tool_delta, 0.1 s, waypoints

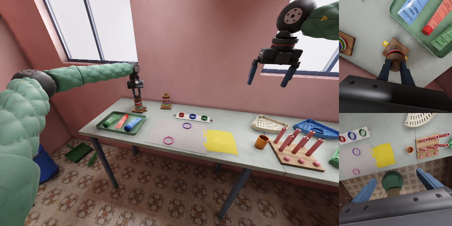R 389 168 480, 0 100 0, 97 0 -25, 110. L -251 414 875, 0 100 0, -98 0 -18, 27. Base. Camera 543, 0 55 84, 100 0 0

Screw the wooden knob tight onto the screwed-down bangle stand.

R501500500500500500500 L499499501500500580492 B500500500
